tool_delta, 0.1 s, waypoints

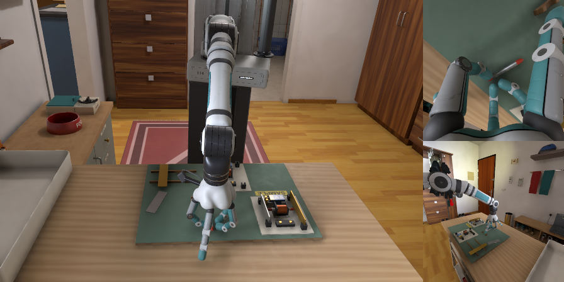R 28 600 675, -1 100 2, 100 0 9, 18, tips 0 -17 132, 110 -36 132, 10 14 133, -9 14 133, -112 -36 130. Base. Camera 618, 2 46 89, 100 -4 0

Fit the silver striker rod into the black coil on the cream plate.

R499500506500499501501t500499500i504499496m500500500r500500500l498499498 B500500500
